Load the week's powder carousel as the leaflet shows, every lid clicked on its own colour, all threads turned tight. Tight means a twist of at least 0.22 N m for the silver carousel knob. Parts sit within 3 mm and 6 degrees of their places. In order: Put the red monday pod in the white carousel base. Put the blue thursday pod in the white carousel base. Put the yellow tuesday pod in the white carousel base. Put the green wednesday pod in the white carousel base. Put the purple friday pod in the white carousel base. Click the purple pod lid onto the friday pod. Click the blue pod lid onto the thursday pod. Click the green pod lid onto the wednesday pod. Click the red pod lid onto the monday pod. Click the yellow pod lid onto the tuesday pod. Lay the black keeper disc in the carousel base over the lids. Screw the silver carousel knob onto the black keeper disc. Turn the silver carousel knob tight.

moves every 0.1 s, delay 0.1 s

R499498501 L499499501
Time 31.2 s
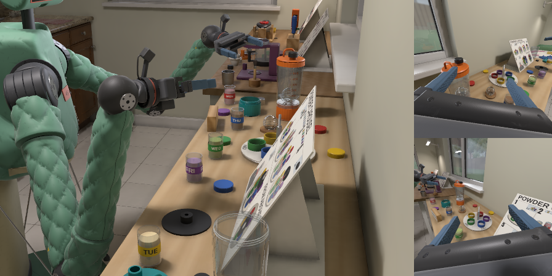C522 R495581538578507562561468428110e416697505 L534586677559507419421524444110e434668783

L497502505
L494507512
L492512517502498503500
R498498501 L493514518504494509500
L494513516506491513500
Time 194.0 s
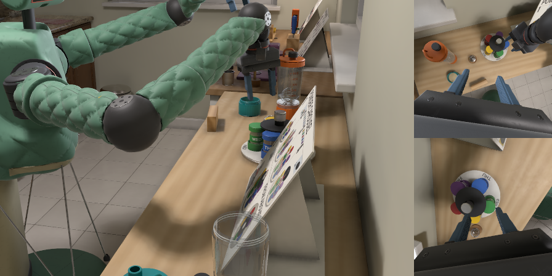C522 R538603585513599502406513470056e459586486 L525548639531591473435500424061e466561754

R513508504498481505500
R513509505498481505500
R514511506498481505500
R516514506498484504500
R518518506498487503500
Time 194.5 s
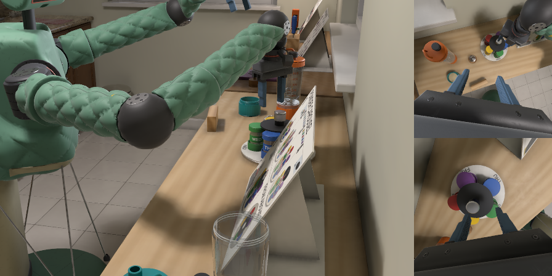C522 R546609587502600502420503440056e465586492 L525548639531591473435500424061e466561754

R514519504498493501500
R508517503
R503511501500500500500
R500507501
R499503501
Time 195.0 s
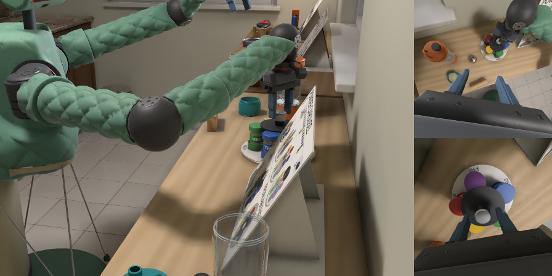C522 R552618588499600500426500433056e470589496 L524548638531591473435500424061e466561754

R499501501
hold
hold
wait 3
R498498501500500499460
R498498501500500499460
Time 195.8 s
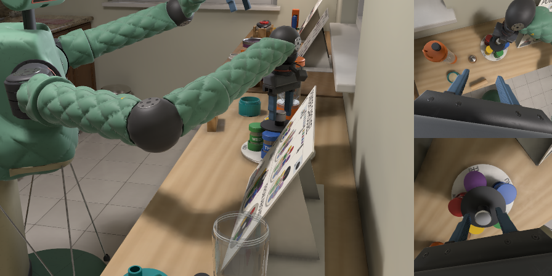C522 R552619588500600500426500433056e470590496 L524548639531591473435500424061e466561754

R499498500500500500460
R499498500500500500460
R499498501500500500467
hold
R499498501500507500500
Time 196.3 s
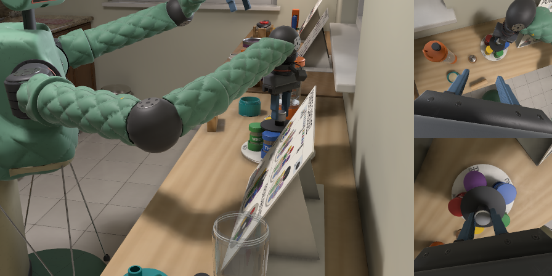C522 R552619588500600500426500433033e469590496 L524548639531591473435500424061e466561754

R499499501500521500500e503500503
R499499501500532500500
R498499501500535500500
R499500501500536500500
R499500500500537500500
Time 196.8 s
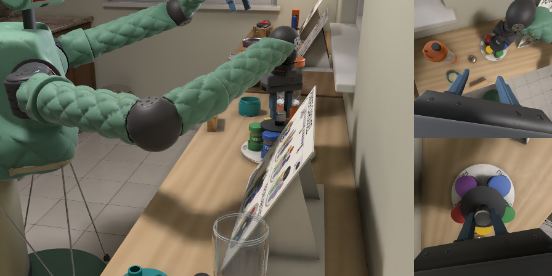C522 R552619588500600500405500469034e469589496 L524548639531591473435500424061e466561754

R499500500500530500500e503500503
R499500501500516500500
hold
hold
hold
